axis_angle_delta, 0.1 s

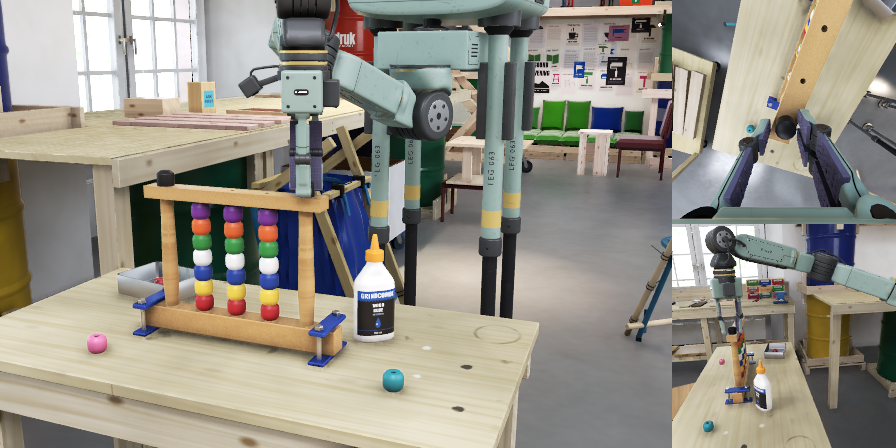R 868 52 250, 0 0 -100, -92 -39 0, 34. Camera 1731 499 414, -88 -41 -23, -42 91 0

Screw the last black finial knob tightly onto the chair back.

rotation: 0.00 0.00 1.00 27.0
